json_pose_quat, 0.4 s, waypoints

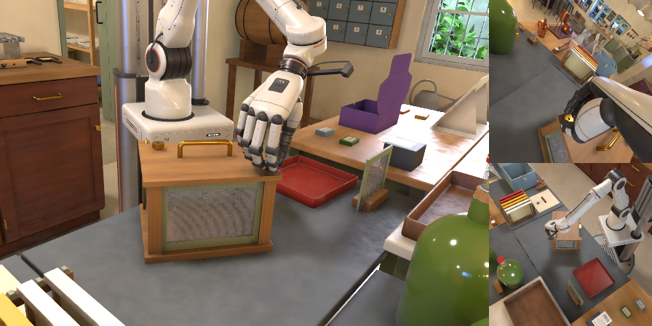R 618 46 950, -2 0 -100, 48 -88 -1, 16, tips 25 48 175, 30 85 177, 5 87 177, -18 84 173, -39 86 155. Base. Camera 1295 -446 1282, -79 48 -38, 49 87 8
{"arm": {"position": [0.618, 0.046, 0.950], "rotation": [0.004, -0.969, -0.247, 0.009], "gripper": 0.016, "thumb": [0.025, 0.048, 0.175], "index": [0.030, 0.085, 0.177], "middle": [0.005, 0.087, 0.177], "ring": [-0.018, 0.084, 0.173], "little": [-0.039, 0.086, 0.155]}, "base": [0.000, 0.000, 0.000]}

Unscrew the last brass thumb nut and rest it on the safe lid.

{"arm": {"position": [0.612, 0.044, 0.949], "rotation": [0.002, -0.836, -0.549, 0.007], "gripper": 0.002, "thumb": [0.020, 0.063, 0.171], "index": [0.030, 0.080, 0.175], "middle": [0.005, 0.084, 0.176]}}
